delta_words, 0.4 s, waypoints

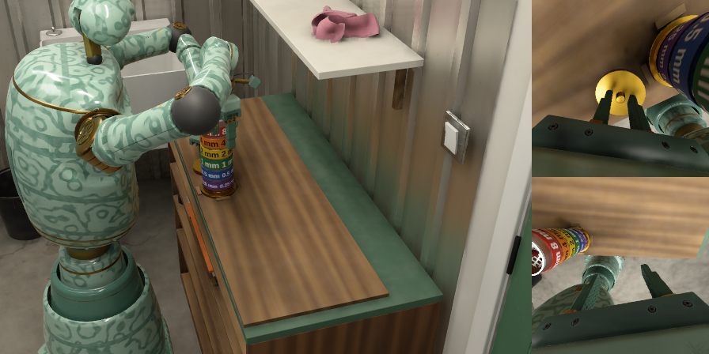R -107 790 1393, 1 100 0, 52 -1 -85, 71. L -178 1032 1682, 0 100 0, -47 0 -88, 28. Base. Camera 1076, 0 55 84, 100 0 0

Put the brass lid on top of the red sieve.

R right 0 L up 9 close 28 B500500500
